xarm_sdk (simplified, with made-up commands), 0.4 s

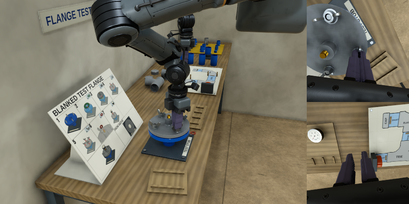R 336 -398 214, 0 0 -100, 10 -99 0, 17. L 255 114 132, 0 0 -100, -72 70 0, 3. Base. Camera 74 893 636, 29 -84 -45, -95 -32 -3
right.set_servo_cartesian([336.0, -398.2, 214.4, -179.8, -0.1, 5.8])
right.set_gripper_position(156)
left.set_servo_cartesian([255.1, 114.2, 132.4, -179.9, 0.0, -134.2])
left.set_gripper_position(28)
base.move(0.0, 0.0, 0.0)

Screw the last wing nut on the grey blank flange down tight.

right.set_servo_cartesian([336.1, -398.5, 214.3, -179.8, 0.0, 5.8])
left.set_servo_cartesian([255.4, 114.1, 132.6, -179.9, 0.0, -164.3])
left.set_gripper_position(0)
base.move(0.0, -0.1, 0.0)
